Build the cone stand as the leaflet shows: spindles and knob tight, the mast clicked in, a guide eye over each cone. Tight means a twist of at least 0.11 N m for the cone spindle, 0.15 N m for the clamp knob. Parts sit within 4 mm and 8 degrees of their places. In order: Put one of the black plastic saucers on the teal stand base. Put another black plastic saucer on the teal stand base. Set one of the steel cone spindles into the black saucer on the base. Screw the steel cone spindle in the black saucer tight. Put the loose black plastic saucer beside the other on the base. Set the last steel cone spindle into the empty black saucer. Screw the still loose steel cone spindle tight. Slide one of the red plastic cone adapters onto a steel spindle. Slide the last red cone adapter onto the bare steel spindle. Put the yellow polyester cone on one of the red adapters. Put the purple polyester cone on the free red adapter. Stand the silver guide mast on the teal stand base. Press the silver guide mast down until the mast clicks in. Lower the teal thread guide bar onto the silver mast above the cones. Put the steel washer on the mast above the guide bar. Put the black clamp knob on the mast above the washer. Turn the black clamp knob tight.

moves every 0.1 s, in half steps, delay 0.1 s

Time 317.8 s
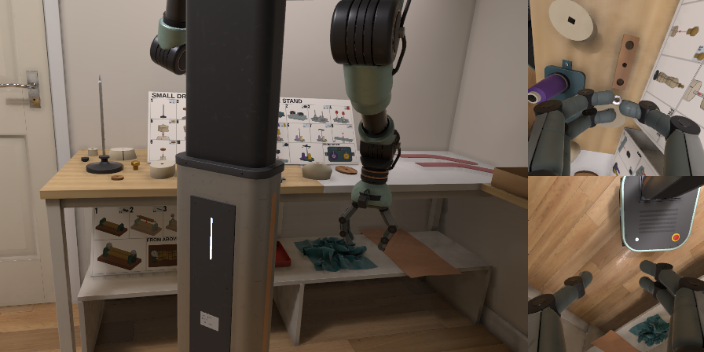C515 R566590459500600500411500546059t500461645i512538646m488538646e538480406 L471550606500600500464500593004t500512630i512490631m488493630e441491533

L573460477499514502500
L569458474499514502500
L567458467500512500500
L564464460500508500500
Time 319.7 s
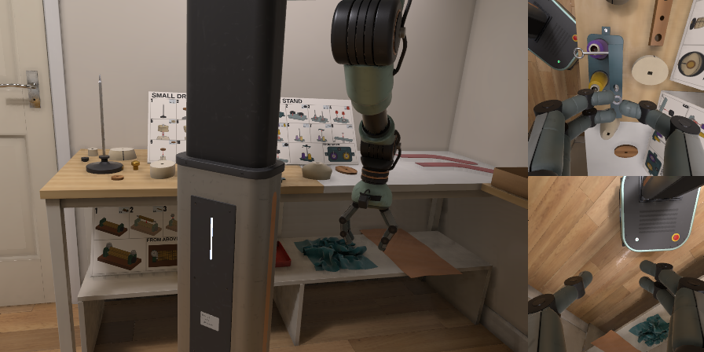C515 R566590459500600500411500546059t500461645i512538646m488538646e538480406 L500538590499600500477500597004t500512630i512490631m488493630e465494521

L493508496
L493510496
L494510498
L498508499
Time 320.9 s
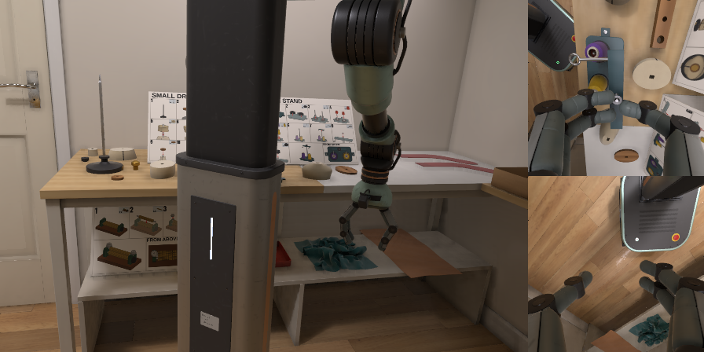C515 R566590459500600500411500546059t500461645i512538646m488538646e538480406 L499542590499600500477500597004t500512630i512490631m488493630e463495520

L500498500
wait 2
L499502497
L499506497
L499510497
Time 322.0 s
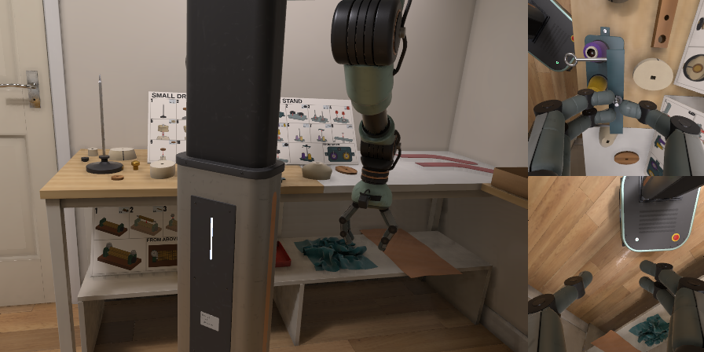C515 R566590459500600500411500546059t500461645i512538646m488538646e538480406 L499544590499600500477500597004t500512630i512490631m488493630e463495520

Lt500501500i500501500
Lt500502500i500498500m500498500
Lt500503500i500497500m500497500
Lt500504500i500495500m500495500
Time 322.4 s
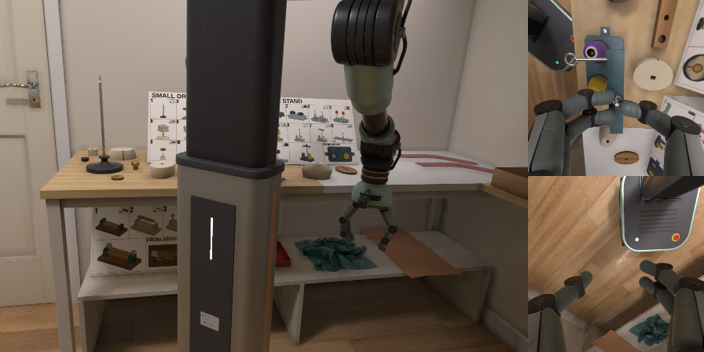C515 R566590459500600500411500546059t500461645i512538646m488538646e538480406 L499544590499600500477499597006t500514630i512490631m488492630e463495520

Lt500504500i500493500m500491500
hold
hold
Li500499500
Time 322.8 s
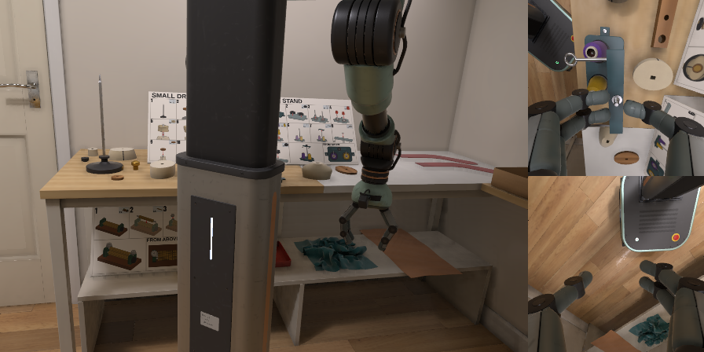C515 R566590459500600500411500546059t500461645i512538646m488538646e538480406 L499544590499600500477499597017t500518630i512483631m488484630e463495520

Li500500499
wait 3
L499492497
L499482497
L498474499
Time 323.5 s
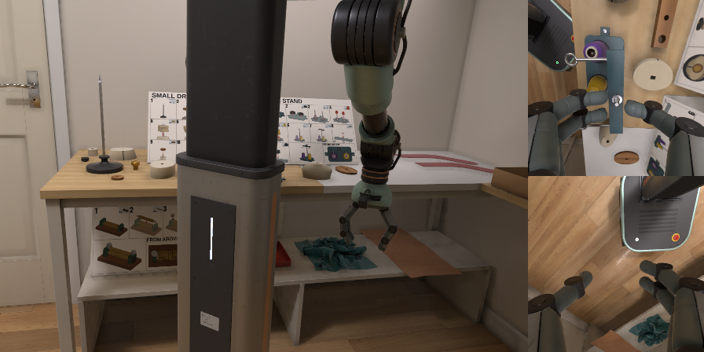C515 R566590459500600500411500546059t500461645i512538646m488538646e538480406 L499543590499600500477500597018t500518630i512483630m488483630e463495520

L500468500
L501472498
L501478498
L498488499
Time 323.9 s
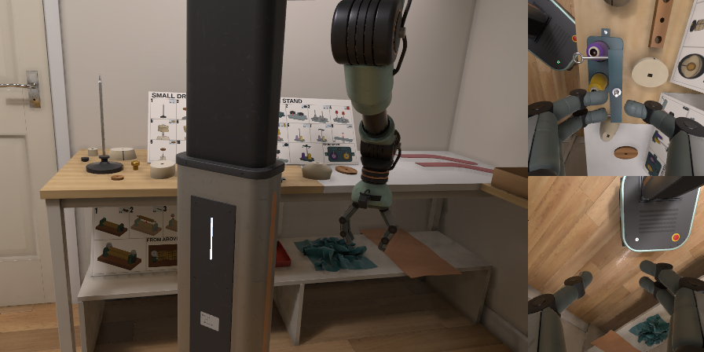C515 R566590459500600500411500546059t500461645i512538646m488538646e538480406 L499537590499600500477499597018t500518630i512483630m488483630e464495520

hold
hold
hold
Lt500502503i500498503m500498503
Lt500513511i500486511m500486511
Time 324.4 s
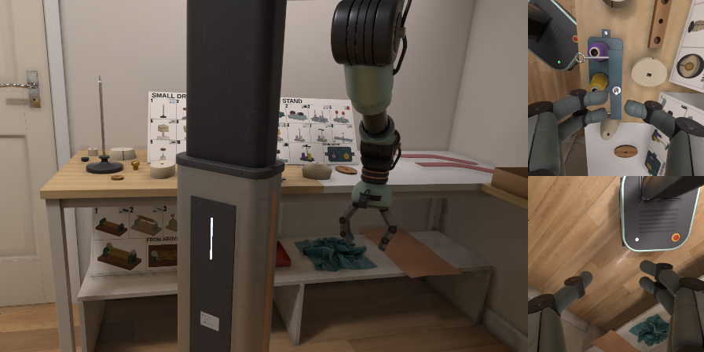C515 R566590459500600500411500546059t500461645i512538646m488538646e538480406 L499537590499600500477500597019t500518630i512483631m488483631e464494521

Lt500532517i500465518m500465518
Lt500549513i500456514m500456514
Li500461506m500461506
Lt500525500
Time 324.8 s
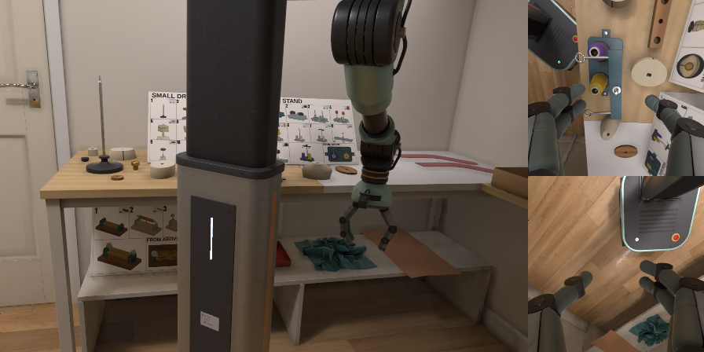C515 R566590459500600500411500546059t500461645i512538646m488538646e538480406 L499537590499600500477499597105t500563648i512440649m488440649e464494521

Lt500513498i500486498m500486498
hold
Li500495499m500495499
L492498498500498500500t500491499i500508499m500508499
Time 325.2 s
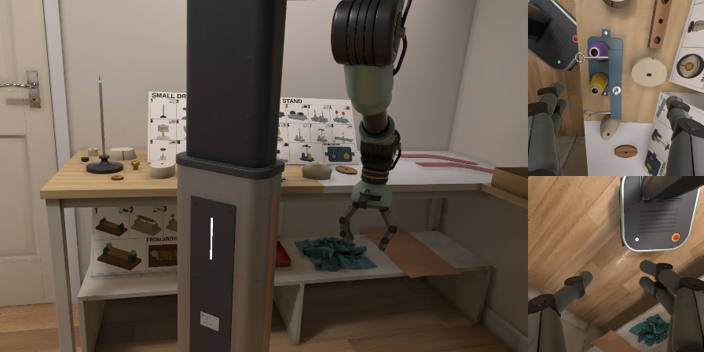C515 R566590459500600500411500546059t500461645i512538646m488538646e538480406 L499537590499600500477499597126t500575646i512427647m488427647e464494521

L480498498500492500500t500488500i500511500m500511500
L459500497501482498500t500489499i500511499m500511499
L434500495501470498500t500491499i500510499m500511499
L413498495501460498500t500493500i500511500m500511500
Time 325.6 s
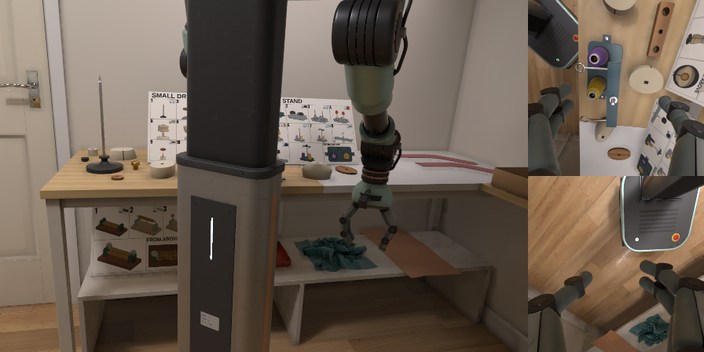C515 R566591459500600500411500546059t500461645i512538646m488538646e538480406 L490537589499600501464499593105t500562646i512440647m488440647e454495521

L397500494501454498500t500494500i500512500m500512500
L397500492498454499500t500494500i500513500m500513500
L408498493498456499500t500493500i500512500m500512500
L428498495500464500500t500493500i500512500m500512500
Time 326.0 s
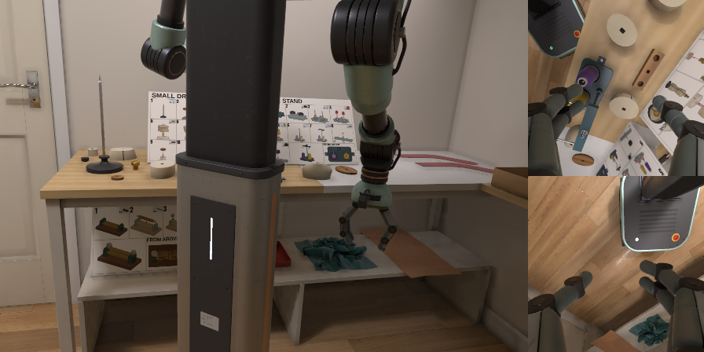C515 R565590459500600500411500546059t500461645i512538646m488538646e538480406 L469537588500600500435500576083t500554646i512454646m488455646e427490522

L453498497500476500500t500492500i500512500m500512500
L472498497500486500500t500491500i500512500m500512500
Lt500491500i500511500m500511500
Lt500491500i500505500m500505500
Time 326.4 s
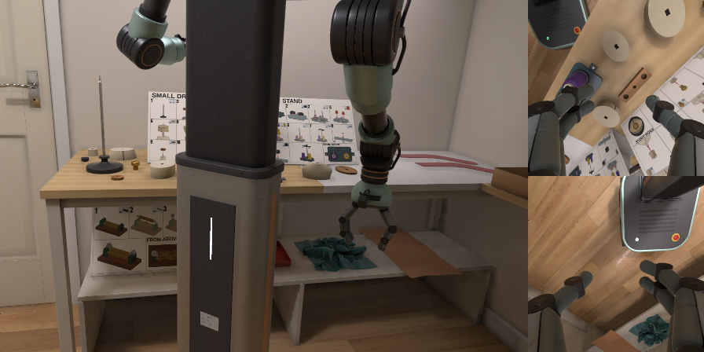C515 R565590459500600500411500546059t500461645i512538646m488538646e538480406 L462537588500600500426500567059t500544646i512468647m488468647e417486523

Lt500489500i500504500m500504500
Lt500488500
Lt500499500i500503500m500503500
Lt500500499i500503500m500503500
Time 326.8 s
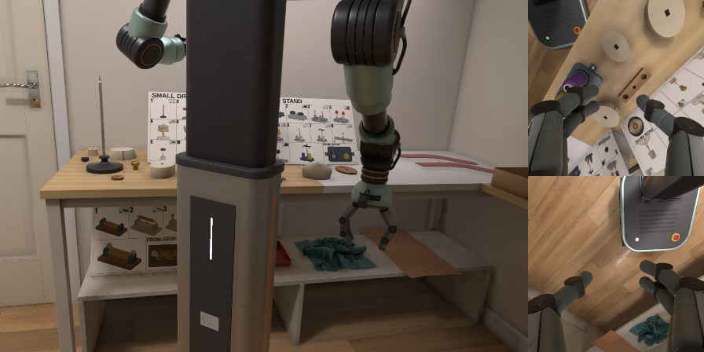C515 R566590459500600500411500546059t500461645i512538646m488538646e538480406 L462537588500600500426500568044t500533646i512472647m488472647e417486523

Lt500498500i500501500m500501500 B499502499
Lt500495500i500501500m500501500 B494507495
Lt500495500 B487515489
R496498499 Lt500499500i500499500m500499500 B480524483
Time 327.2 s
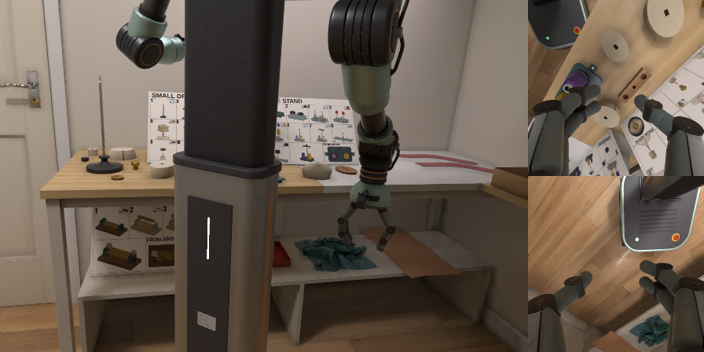C515 R562591457499600500412499547059t500461645i512538646m488538646e534480404 L461537588499600500427500569041t500531646i512473647m488473647e414486523

Lt500498500 B474531477
B469537473
B464543469
B461547466
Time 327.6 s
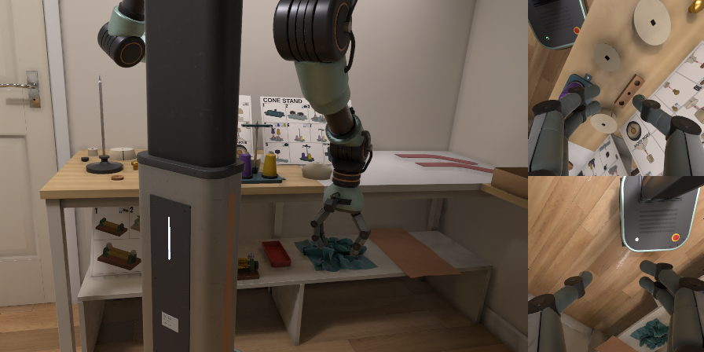C515 R541591448500600500416500554059t500461645i512538646m488538646e509480397 L450536586500600500433500574040t500529646i512472647m488473647e399486525

B459550464
B459551464
B458552463
B459551463
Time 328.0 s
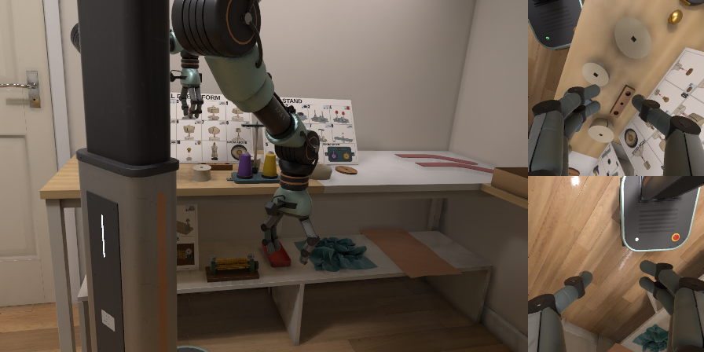C515 R511590438500600500423500563059t500461645i512538646m488538646e473480391 L436537585500600500442500581040t500529646i512472647m488472647e379486531

B460548465
B464543469
B468539472
B474532477
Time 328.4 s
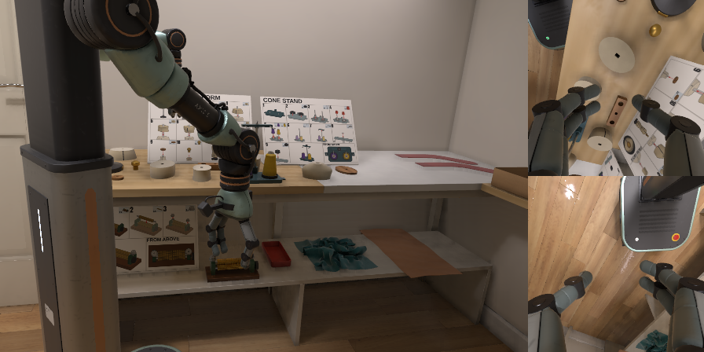C515 R483590432500600500429500570059t500461645i512538646m488538646e442480389 L422537586501600500450500587040t500529646i512472647m488472647e361486537

B478526481
B485518487
B491510492
hold
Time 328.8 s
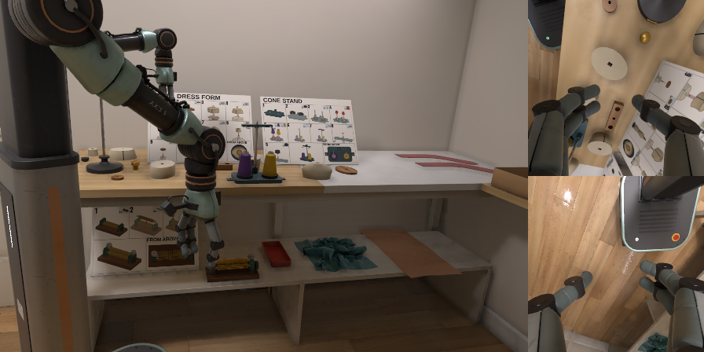C515 R471590430500600500432500574059t500461645i512538646m488538646e428480389 L417537587500600500454500589040t500529646i512472647m488472647e354486541

hold
hold
hold
hold
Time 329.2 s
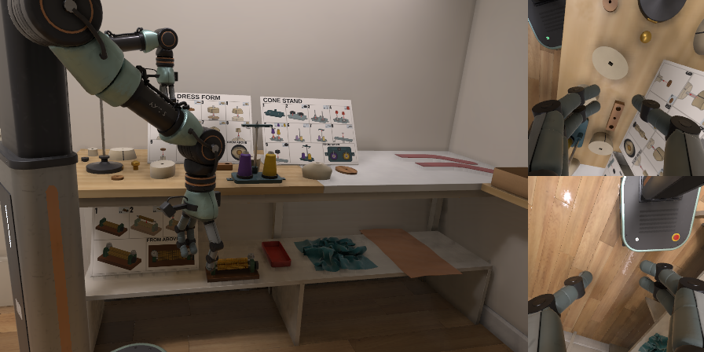C515 R472591430500600500432500574059t500461645i512538646m488538646e428480389 L419537587500600500454500589040t500529646i512472647m488472647e354486541

hold
hold
hold
hold
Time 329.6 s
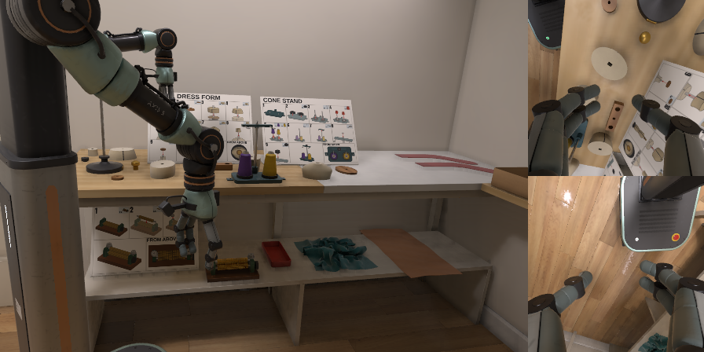C515 R471590430500600500432500574059t500461645i512538646m488538646e428480389 L418537587500600500454500589040t500529646i512472647m488472647e354486541

L492502506
L481508519
L465514533
L452518546
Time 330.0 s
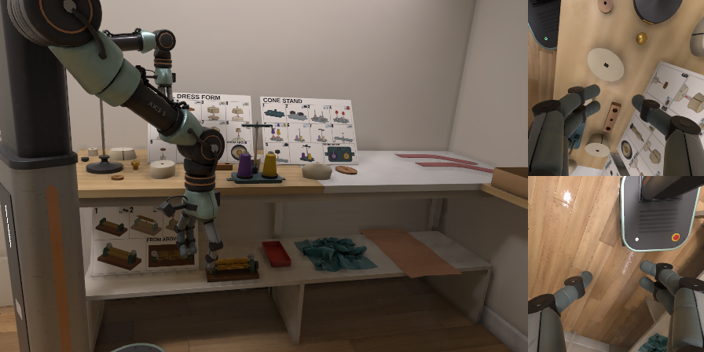C515 R471591430500600500432500574059t500461645i512538646m488538646e428480389 L414539591500600500454500589040t500529646i512472647m488472647e350483544

L440524556
L432530562
L426530563
L422530557
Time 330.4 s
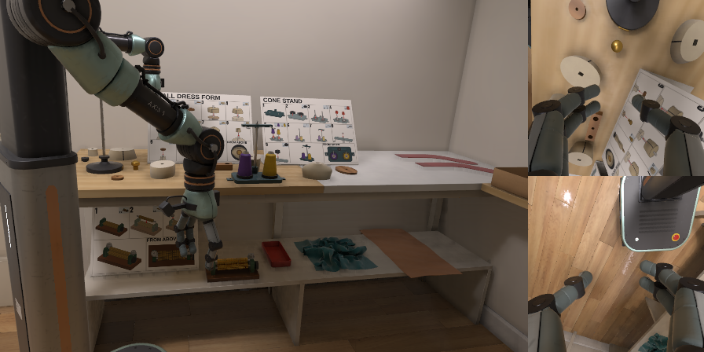C515 R471590430500600500432500574059t500461645i512538646m488538646e428480389 L399545605500600500454500589040t500529646i512472647m488472647e341473552

L418532549
L411534541
L409532533
L405532525
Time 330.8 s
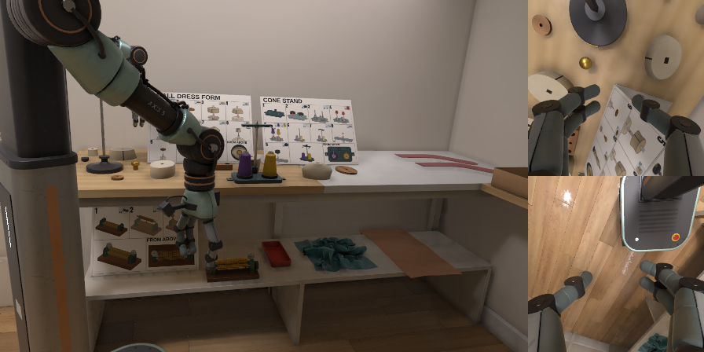C515 R471590430500600500432500574059t500461645i512538646m488538646e428480389 L380553614500600500454500589040t500529646i512472647m488472647e335466555

L404532515
L402532505
L402532497
L402530491
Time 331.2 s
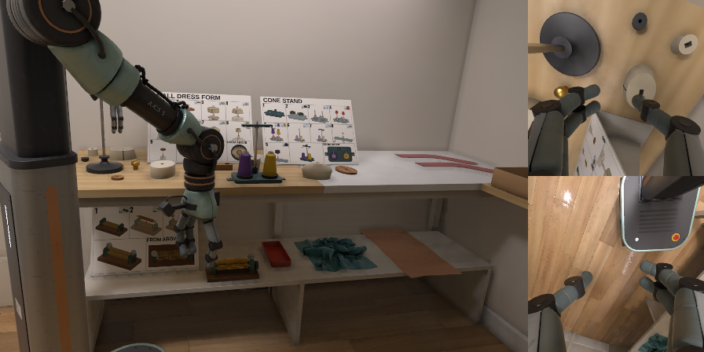C515 R471590430500600500432500574059t500461645i512538646m488538646e428480389 L359560617500600500454500589040t500529646i512472647m488472647e330460555

L401534485
L411538483
L427544482500498502500
L448544488
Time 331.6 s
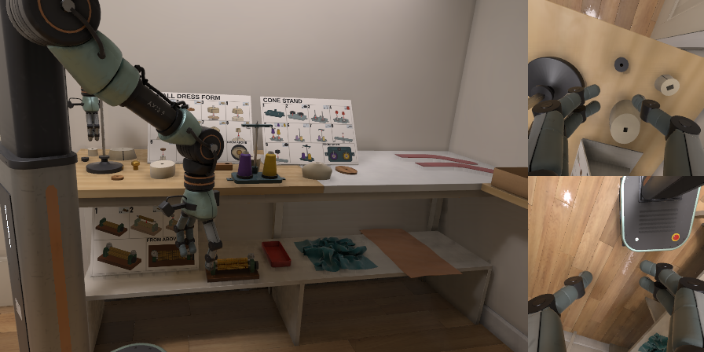C515 R471590430500600500432500574059t500461645i512538646m488538646e428480389 L339569614500600500454500589040t500529646i512472647m488472647e328461553

L472538493
L490526496
hold
L502502498500500500500
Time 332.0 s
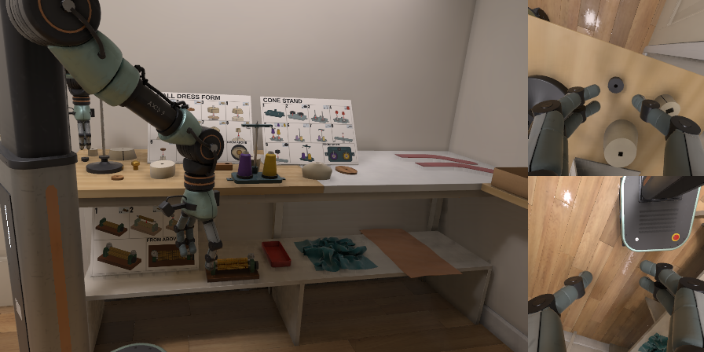C515 R471590430500600500432500574059t500461645i512538646m488538646e428480389 L335575613500600500453500588040t500529646i512472647m488472647e332466552

hold
hold
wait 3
L502496498
hold
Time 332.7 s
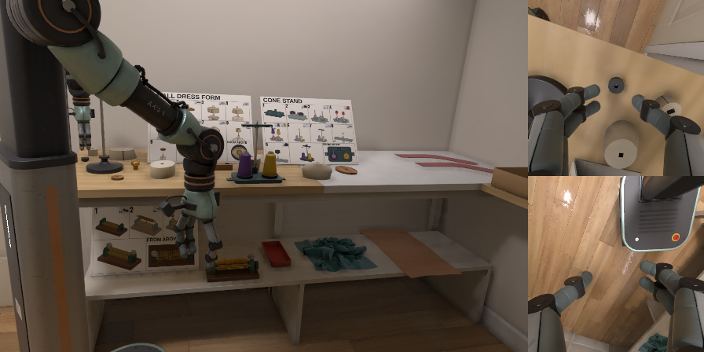C515 R471590430500600500432500574059t500461645i512538646m488538646e428480389 L335575613500600500453500588040t500529646i512472647m488472647e332466552

hold
hold
L502498500500490500500
L502498500500476500500
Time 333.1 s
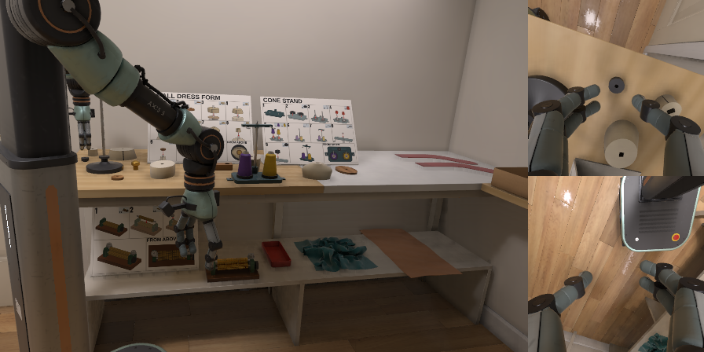C515 R471590430500600500432500574059t500461645i512538646m488538646e428480389 L335575613500600500451500587040t500529646i512472647m488472647e333466552

L500498498500460500500
L500498498500444500500
L498498498500430500500
L498498498500420500500
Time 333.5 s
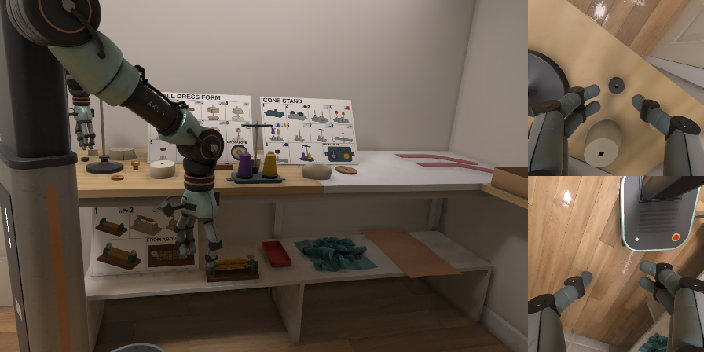C515 R471590430500600500432500574059t500461645i512538646m488538646e428480389 L335575613500600500420500560040t500529646i512472647m488472647e333466552

L500498498500416502500
L500498498500414502500
L500498498500422500500
L498498498500434500500
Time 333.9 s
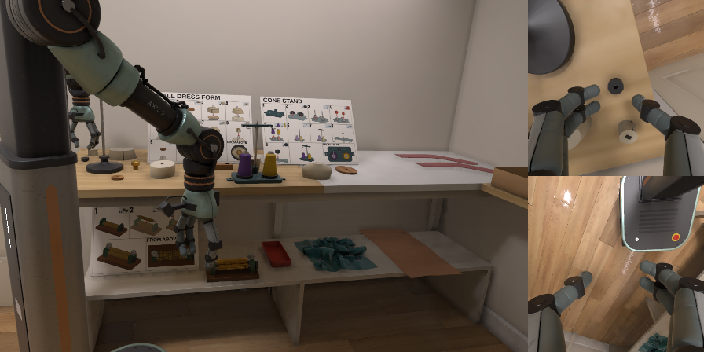C515 R471590430500600500432500574059t500461645i512538646m488538646e428480389 L334575613500600500400500503040t500529646i512472647m488472647e333466552

L500496498500454500500
L502496498500468500500
L502498498500484500500
hold
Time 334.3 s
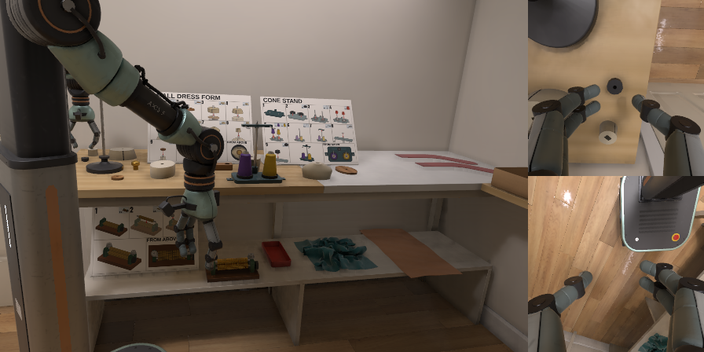C515 R471590430500600500432500574059t500461645i512538646m488538646e428480389 L334575613500600499403500478040t500529646i512472647m488472647e332466552

hold
hold
L500504500502494500500
L502510500502484500500
L502520498500474500500
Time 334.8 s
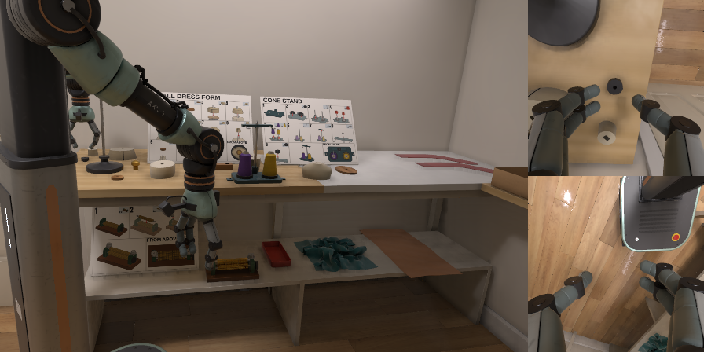C515 R471590430500600500432500574059t500461645i512538646m488538646e428480389 L334576613500600500403500474040t500529646i512472647m488472647e334467552

L500528498500466500500
L500534500502472500500
L502536498502484502500
L502530498500494502500
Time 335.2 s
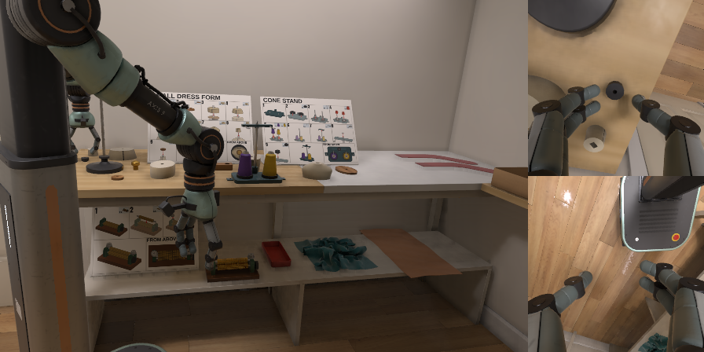C515 R471590430500600500432500574059t500461645i512538646m488538646e428480389 L334583613500600500411501455040t500529646i512472647m488472647e342473553

L500520500
L502512498500500500500
L502506498
hold
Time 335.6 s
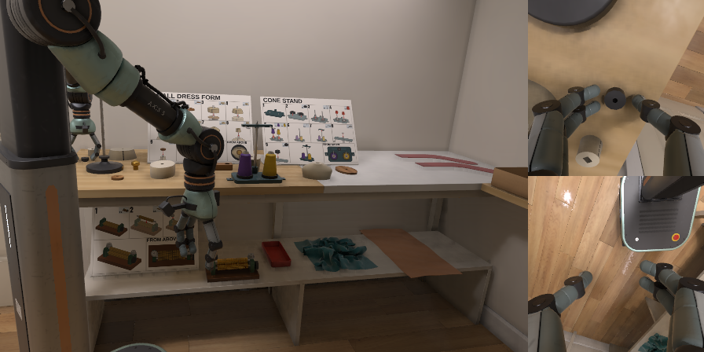C515 R471590430500600500432500574059t500461645i512538646m488538646e428480389 L334588613500600500411500454040t500529646i512472647m488472647e349475556

hold
hold
Lt500496500i500504500m500504500
Lt500495500i500505500m500505500
Lt500495500i500505500m500505500
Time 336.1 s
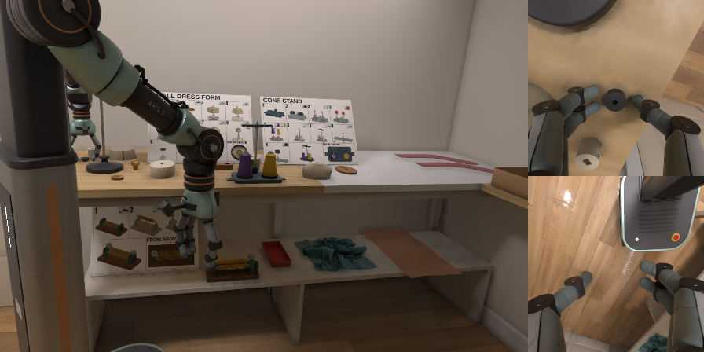C515 R471590430500600500432500574059t500461645i512538646m488538646e428480389 L335588613500600500411500454037t500527646i512474647m488474647e349475556

Lt500495500i500505500m500505500
Lt500495500i500505500m500505500
Lt500495500i500505500m500505500
Lt500495500i500505500m500505500
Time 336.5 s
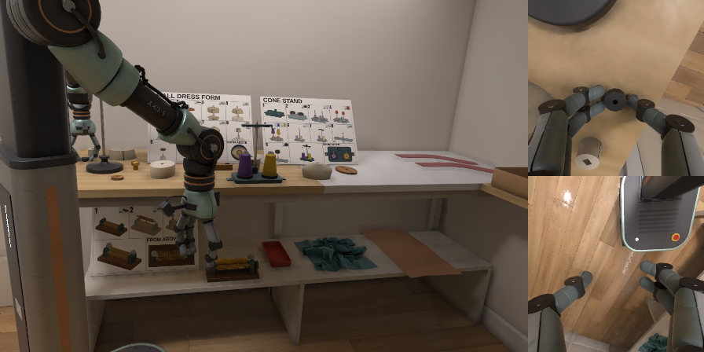C515 R471590430500600500432500574059t500461645i512538646m488538646e428480389 L334588613500600500411500454025t500521646i512479647m488480647e349475556

Lt500495500i500505500m500505500
Lt500500499i500502500m500500499
Lt500495498i500503499m500504499
Lt500489496i500507497m500508497
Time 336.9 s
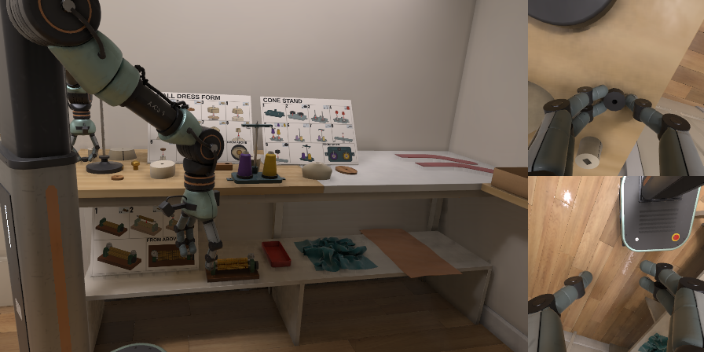C515 R471590430500600500432500574059t500461645i512538646m488538646e428480389 L334588613500600500411500454022t500520646i512482647m488481647e349475556

Lt500485494i500509496m500511496
Lt500491497i500506498m500507498
hold
hold
